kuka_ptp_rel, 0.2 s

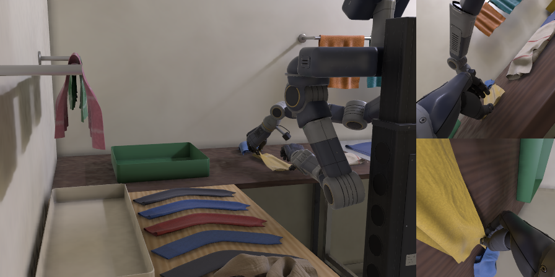R joints -18 71 -58 30 45 -49 -65, 689 122 29, 67 -28 -69, 0 93 -38, 0, tips 14 41 125, 20 51 126, 4 49 127, -13 47 122, -28 49 109. L joints 16 -32 -27 116 31 -5 -57, 432 82 33, 74 -1 -67, -63 31 -71, 21, tips 15 -29 125, 21 -65 126, 4 -64 126, -12 -64 122, -28 -67 109. Torso joints 475. Base. Camera -1166 845 468, 95 -25 -19, -26 -97 0

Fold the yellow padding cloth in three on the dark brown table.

R: PTP_REL {A1 -1.29, A2 0.66, A3 -0.33, A4 -1.76, A5 -0.24, A6 -0.27, A7 -0.05}
L: PTP_REL {A1 0.02, A2 -1.78, A3 0.45, A4 2.54, A5 -5.31, A6 -1.85, A7 3.96}
L: GRIP(20.4)
